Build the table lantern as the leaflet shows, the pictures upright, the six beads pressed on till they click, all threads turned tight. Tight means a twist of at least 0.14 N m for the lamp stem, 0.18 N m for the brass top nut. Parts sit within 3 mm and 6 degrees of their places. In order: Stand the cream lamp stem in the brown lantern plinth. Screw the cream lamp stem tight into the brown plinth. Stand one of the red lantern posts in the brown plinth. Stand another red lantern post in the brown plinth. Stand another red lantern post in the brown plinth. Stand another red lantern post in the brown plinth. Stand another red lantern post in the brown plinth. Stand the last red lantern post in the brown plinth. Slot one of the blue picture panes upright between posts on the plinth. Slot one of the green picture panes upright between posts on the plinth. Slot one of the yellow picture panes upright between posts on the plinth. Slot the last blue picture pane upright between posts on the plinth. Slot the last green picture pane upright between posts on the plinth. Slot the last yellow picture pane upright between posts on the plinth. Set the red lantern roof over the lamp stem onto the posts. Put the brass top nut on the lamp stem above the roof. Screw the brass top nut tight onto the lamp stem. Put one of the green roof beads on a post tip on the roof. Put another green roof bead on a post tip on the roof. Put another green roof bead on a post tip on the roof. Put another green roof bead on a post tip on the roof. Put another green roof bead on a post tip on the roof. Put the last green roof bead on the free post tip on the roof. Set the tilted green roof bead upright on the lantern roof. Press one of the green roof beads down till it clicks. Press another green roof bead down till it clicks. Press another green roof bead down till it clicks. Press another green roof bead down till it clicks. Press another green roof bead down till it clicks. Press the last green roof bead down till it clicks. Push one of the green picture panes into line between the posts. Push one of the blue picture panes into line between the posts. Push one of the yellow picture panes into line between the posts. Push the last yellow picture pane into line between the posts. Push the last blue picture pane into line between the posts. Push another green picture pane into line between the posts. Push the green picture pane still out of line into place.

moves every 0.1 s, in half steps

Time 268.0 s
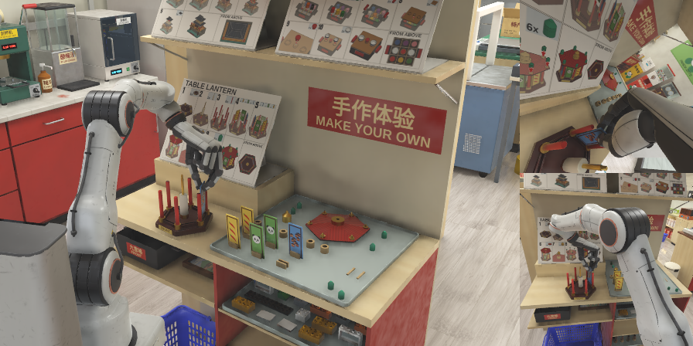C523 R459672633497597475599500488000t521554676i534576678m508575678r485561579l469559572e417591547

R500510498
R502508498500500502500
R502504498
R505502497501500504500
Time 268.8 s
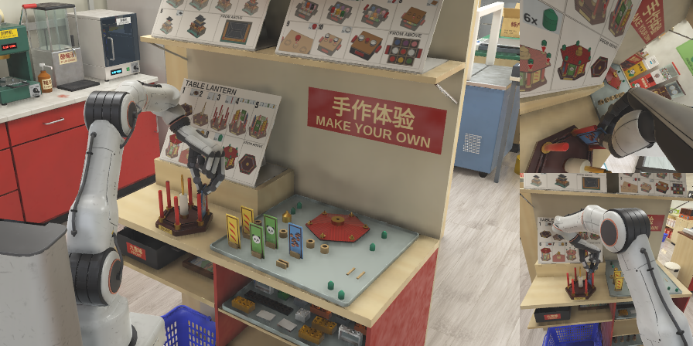C523 R460675633493597475599504488000t521554676i534576678m509575678r485561579l469559572e419591547

R503506496
R500506498
hold
R500498498
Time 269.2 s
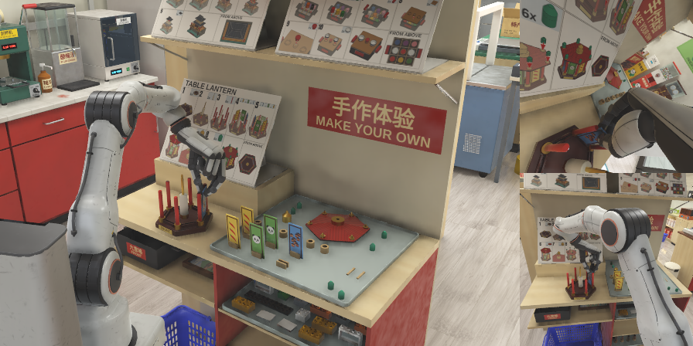C523 R460676633493597476599504488000t521554676i534576678m509575678r485561579l469559572e419591548

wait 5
Rt500506498i499497499m500497498
Rt500502500i500499500m500499500
Rt500499500i500501500m500501500
Rt500499500i500501500m500501500
Rt500498500i500502500m500502500
Rt500498500i500503500m500503500
Rt500496500i500504500m500504500
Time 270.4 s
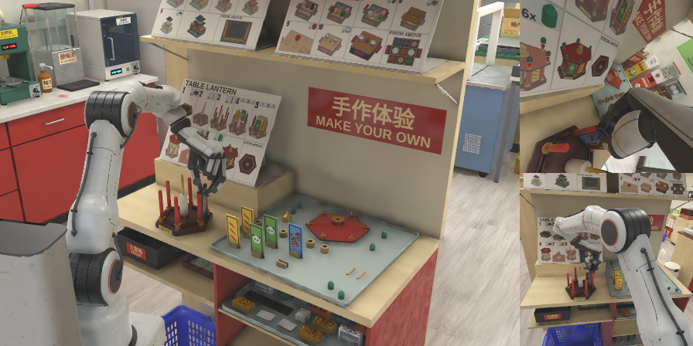C523 R460676633493597476599504488006t521551676i534578678m509578678r485561579l469559572e419591547

Rt500498500i500505500m500506500r500500504l500499502
Rr500499506l501497508
Rr501495507l501498505
Rr500497507l502497505
